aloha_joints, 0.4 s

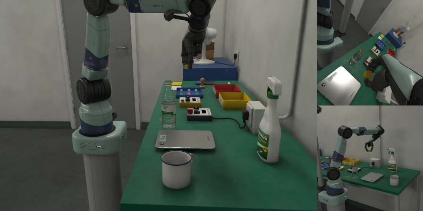R joints -46 21 24 75 23 106 -120, 143 413 301, 0 0 -100, -98 -21 0, 24, tips 15 27 124, 23 66 125, 6 67 125, -10 43 56, -22 42 51. Camera 1115 395 435, -95 -10 -29, -9 100 -3
[-0.797, 0.368, 0.423, 1.304, 0.403, 1.847, -2.091, 0.25, 0.015, 0.027, 0.124, 0.023, 0.066, 0.125, 0.006, 0.067, 0.125, -0.010, 0.043, 0.056, -0.022, 0.042, 0.051]

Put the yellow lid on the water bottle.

[-0.845, 0.364, 0.394, 1.320, 0.399, 1.854, -2.134, 0.10, 0.016, 0.040, 0.121, 0.023, 0.060, 0.123, 0.006, 0.061, 0.123, -0.011, 0.043, 0.056, -0.022, 0.042, 0.051]
